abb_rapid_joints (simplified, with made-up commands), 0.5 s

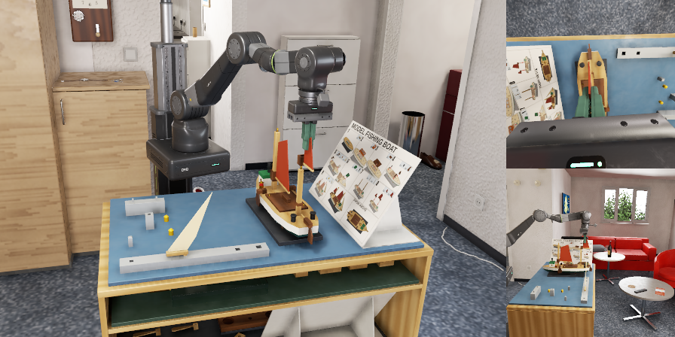R joints -9 61 19 0 99 20, 780 48 315, 0 0 -100, -19 -98 0, 1. Torso joints 480. Base. Camera 1787 -701 713, -81 47 -35, 49 87 3
MoveAbsJ [-9.0,61.3,19.4,0.0,99.4,19.8], v10, fine, tool0;
g_MoveTo 1.5;
Set_torso [480.5];
Set_base [0.0,0.0,0.0];

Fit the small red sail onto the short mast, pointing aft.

MoveAbsJ [-9.3,60.1,22.6,-0.5,97.4,20.0], v30, fine, tool0;
g_MoveTo 0.0;
Set_base [0.1,0.2,0.0];
